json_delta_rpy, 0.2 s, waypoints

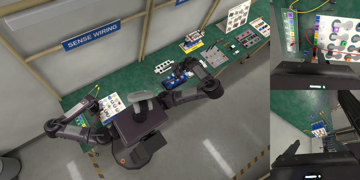R 267 -420 448, 23 63 -74, -94 34 0, 110. L 345 188 203, 0 0 -100, 1 -100 0, 18. Base. Camera -115 204 1560, 33 -27 -91, -53 -85 7

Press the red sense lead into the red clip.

{"right": {"position": {"x": 0.1, "y": 0.2, "z": 0.1}}, "left": {"position": {"x": 0.4, "y": 0.4, "z": -18.3}, "rotation": {"roll": 0.0, "pitch": -0.1, "yaw": 0.0}}, "base": {"forward": 0.1, "left": 0.0, "turn_left": 0.0}}
